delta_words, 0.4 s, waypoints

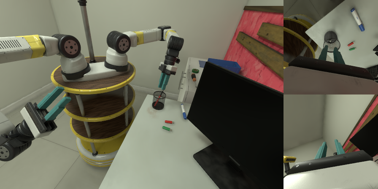R -242 252 337, 70 -66 27, 66 45 -60, 32. L 146 427 699, -19 95 -24, 45 -13 -88, 24. Camera 571, 3 58 82, 100 -5 0

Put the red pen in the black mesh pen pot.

L right 8 up 69 away 9 tipaway 0
